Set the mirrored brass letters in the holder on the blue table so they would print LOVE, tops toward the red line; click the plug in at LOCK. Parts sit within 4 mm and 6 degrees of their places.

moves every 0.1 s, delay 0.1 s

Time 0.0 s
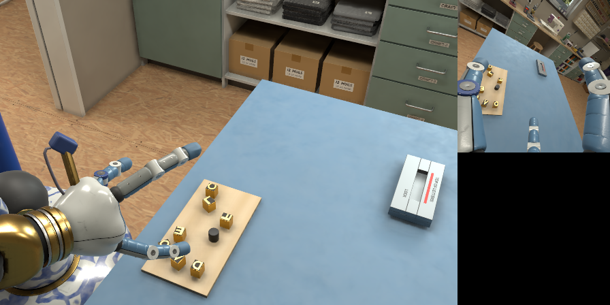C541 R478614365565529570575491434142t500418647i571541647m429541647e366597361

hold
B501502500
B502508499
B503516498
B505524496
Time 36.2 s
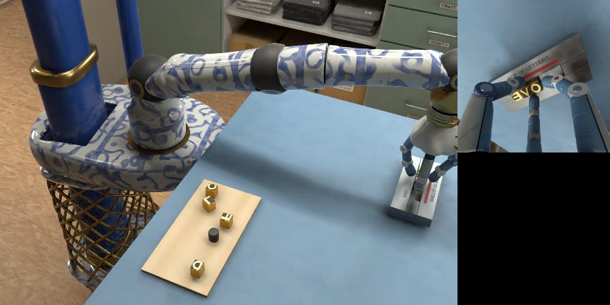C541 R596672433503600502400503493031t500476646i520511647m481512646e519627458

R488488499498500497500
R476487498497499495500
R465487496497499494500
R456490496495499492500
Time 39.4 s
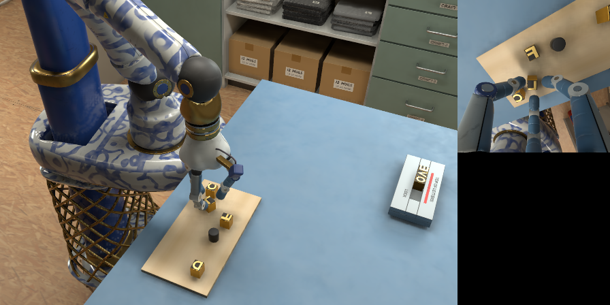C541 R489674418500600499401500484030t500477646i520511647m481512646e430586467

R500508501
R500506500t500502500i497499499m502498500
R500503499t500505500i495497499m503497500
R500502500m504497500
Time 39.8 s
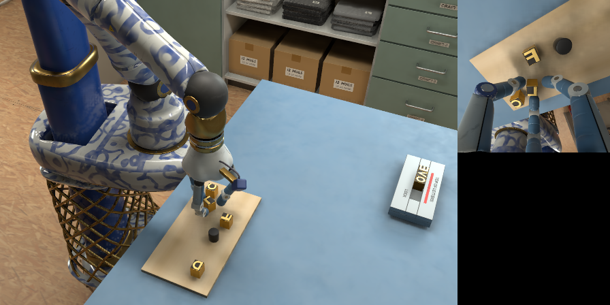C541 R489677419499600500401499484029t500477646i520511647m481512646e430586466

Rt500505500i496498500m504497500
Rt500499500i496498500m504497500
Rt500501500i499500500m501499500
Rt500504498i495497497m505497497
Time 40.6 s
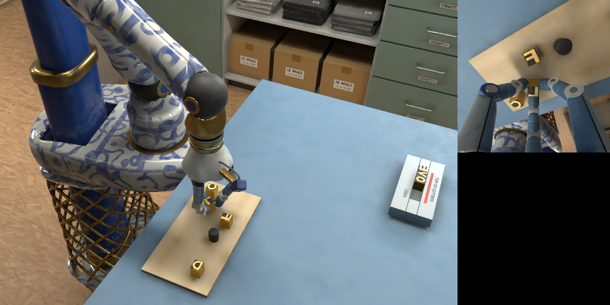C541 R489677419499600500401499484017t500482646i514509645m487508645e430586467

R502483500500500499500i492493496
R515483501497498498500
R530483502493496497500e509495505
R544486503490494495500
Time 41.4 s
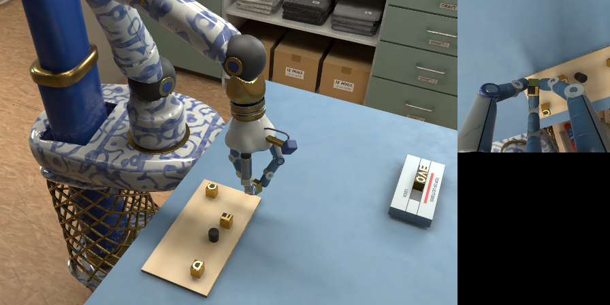C541 R514665420511598484404506472017t500483646i514508646m487508645e439582470

R560497503493491491500e525503486
R560498503495492492500e526507480
R558499503496492494500e529512475
R559500502499491497500e536518469
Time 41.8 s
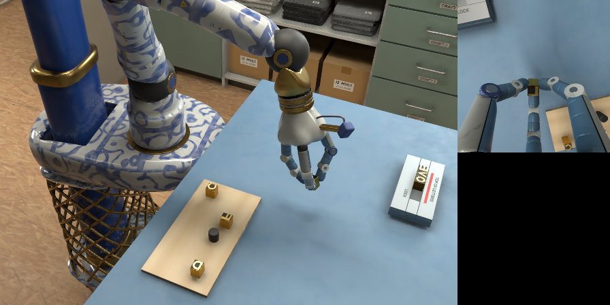C541 R540663421525594477410514459017t500483646i514508646m487508645e451584463

R560501502501491500500e544524467
R561503501503491503500i493491495
R560504501504492504500
R557505502504493506500
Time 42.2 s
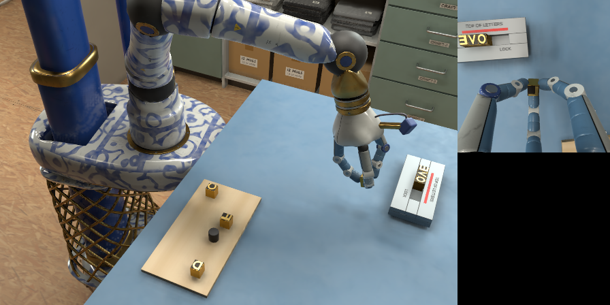C541 R566663423528595483416515447017t500483646i514508646m487508645e470595449

R550507502503493507500
R538510501502495506500m504497498
R524511500501497504500
R512507500
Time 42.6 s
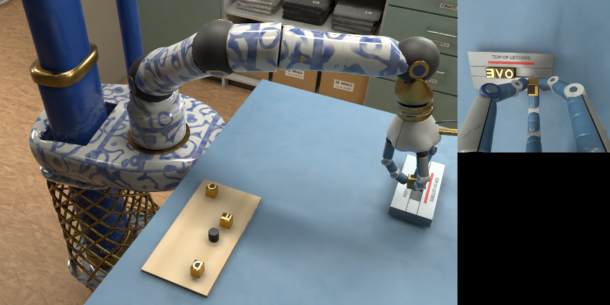C541 R588665424519598491420510440017t500482646i515507646m487508645e496611446

hold
hold
hold
R500505501501503497500
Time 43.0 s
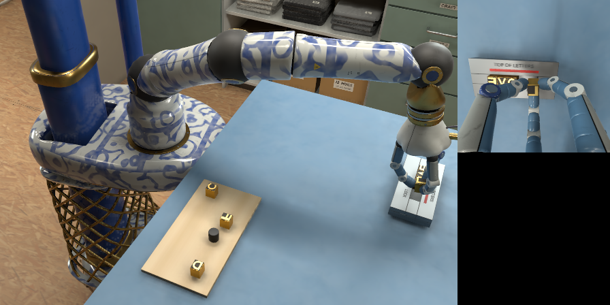C541 R591667424518598491421509439017t500482646i515507646m487508645e501614447

R499510502501505495500
R498511502501504496500
R499509501
R500506500
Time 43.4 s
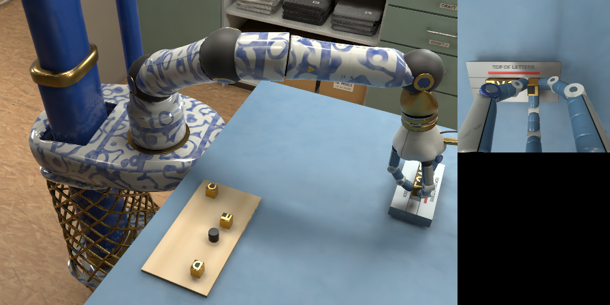C541 R590671424522597492419514444017t500482646i515507646m487508645e497613445

R499504500i492491494m503497498
R498502501501500502500
R498500501502500504500
R500500500503500507500
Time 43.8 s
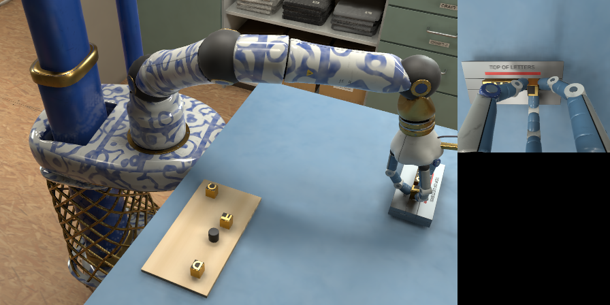C541 R590673425522597492418514444017t500482646i515507645m487508645e497614445

R501500499504500509500
R503501499504500510500
R503502500504499510500t501509496m502497499
R502503500503500506500
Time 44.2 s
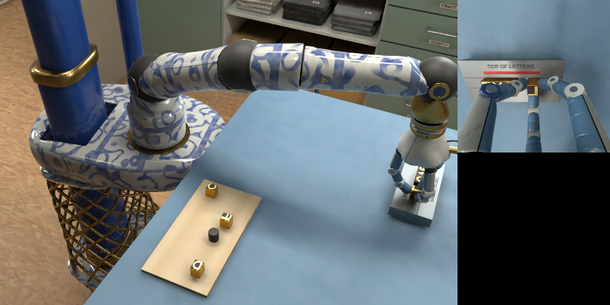C541 R590673424510600498417507444017t500482646i515507645m487507645e507621448

R502502500
hold
hold
R500500500
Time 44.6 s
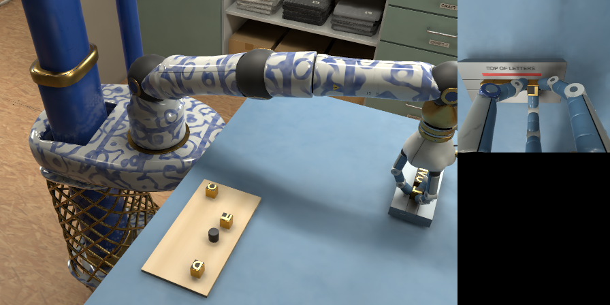C541 R591674424505600501417504445017t500482646i515507645m487507645e513626451

hold
Rt501507497i494494496m502498499
Rt500502499i498498499m501499500
Rt500499500i501500500m499500500
Rt500499500i501500500m499501500
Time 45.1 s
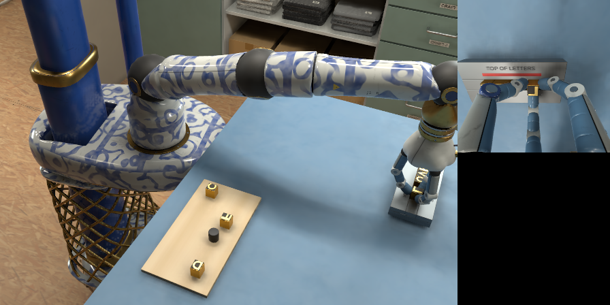C541 R591674424504600501417504445018t500482646i515508645m487507645e513626451

Rt500498500i502501500m498501500
Rt500498500i502501500m497502500
Rt500497500i502501500m497502500
Ri502501500
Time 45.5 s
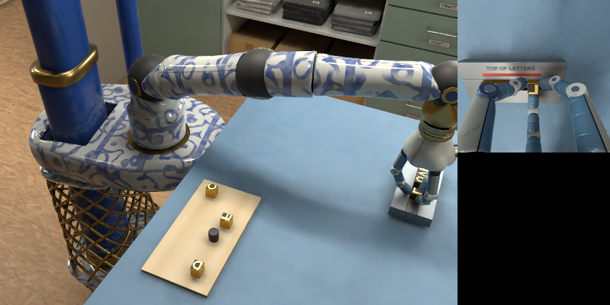C541 R591674424505600501417504445021t500480646i517509645m485508645e513626451

Rt500498500
Rt500498500i501500500
R500499500500502501500t500496500i502501500m497502501
R500499501500515501500t500493500i505503500m493504501
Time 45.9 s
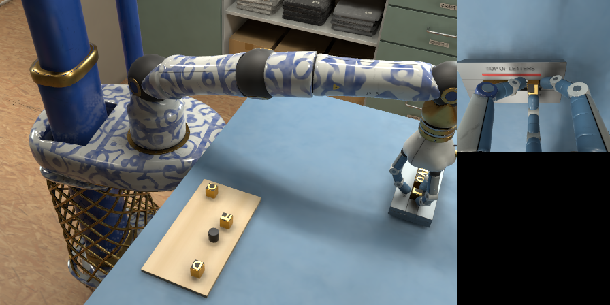C541 R591674424504600501417504445025t500478646i518509645m483509645e513626451

R501500501500529501500t500492500i504503501m494504501
R501500500500533502500t500494501i503503501
R502500501500530502500t500500501i502502501
R503500506500518501500
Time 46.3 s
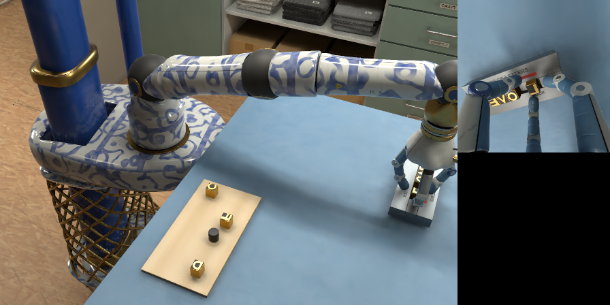C541 R591674424502600500402502482038t500470646i522512646m478513646e516628453

R504500509t500501500i500501500
R505500511t500504498i495497498m505497498
R506500511t500506498i491495497m509495497
R505499511t500501500i501500500m499501500
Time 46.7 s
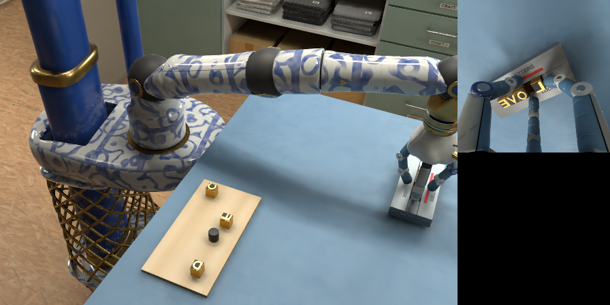C541 R593674429501600500400501493031t500475645i520511645m481511645e518628456

R505499510m496502502
R503499506i505503502
Rt500498501i502501501
R500500501
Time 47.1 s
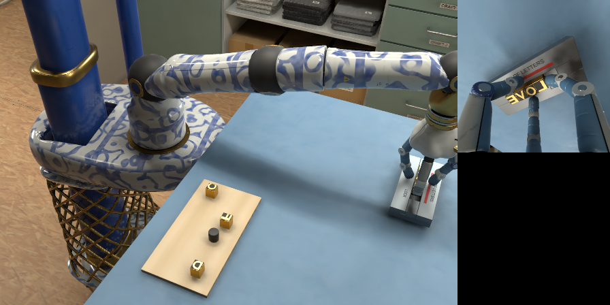C541 R595674431501600500400501493038t500474646i525514647m478513647e519628457

Ri498500500
Rt500503500i499500500m502499500
R499497498t500504499i494497498m504498499
R498493497t500507498i490494496m508495497
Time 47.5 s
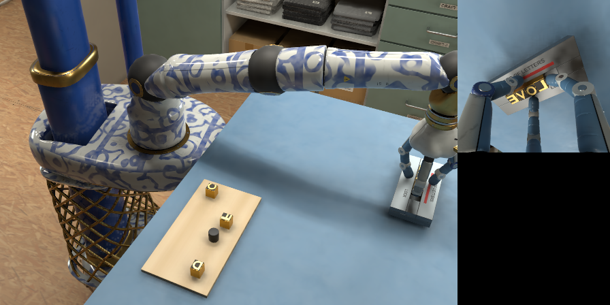C541 R595674432501600500400501492038t500474647i526515647m478513647e519628457

R498490498499500499500t500508497i487492495m511494495
R498489499499500498500
R487488496498500496500t500496501i502501502m495503502
R475487493497501494500
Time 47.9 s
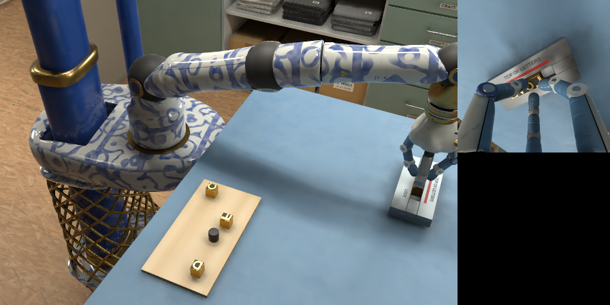C541 R594669431504600499400504492016t500482644i514508643m488507642e517626457

R461486490496501492500
R451490489495501490500t500498501e426448487
R442492487493501490500
R438494487493501491500
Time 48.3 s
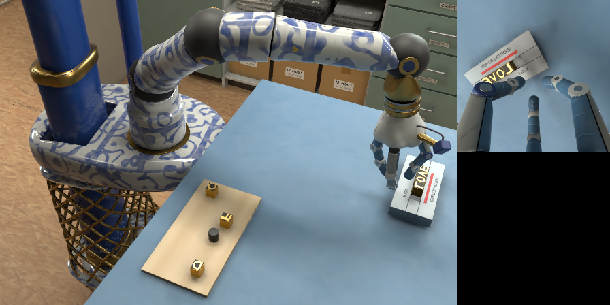C541 R572664425518598488402517493032t500476646i520511646m479512646e482599449

R437496487493501493500
R436497486493502495500e445464539
R437497486494502497500e457469546
R438498485494502499500
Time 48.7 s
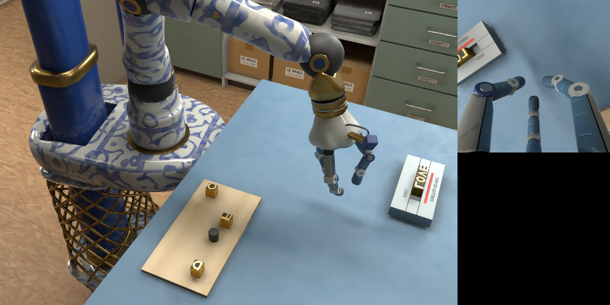C541 R549664419526594478403525493032t500476646i520511647m479512646e461587459

R439500484495502502500
R440500485496502505500
R441501486497502506500e489492532
R440502485498503507500e487495524
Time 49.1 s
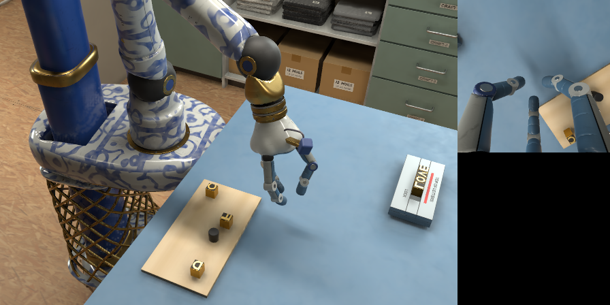C541 R522664412522593470402521494032t500476646i520511647m479512646e450579478

R441503484498503506500e480499513
R445505485498502505500e475502505
R455507487
R470508489
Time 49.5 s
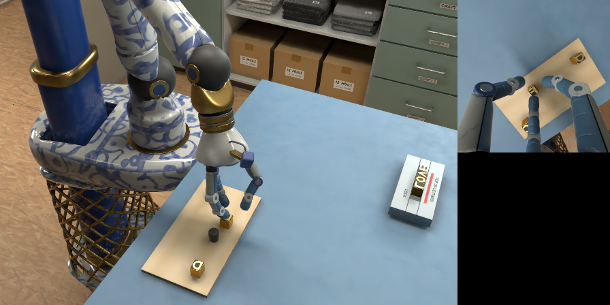C541 R497667405514593466401514497032t500476646i520511647m479512646e441578484

R482507492500501501500
R492504497
hold
hold
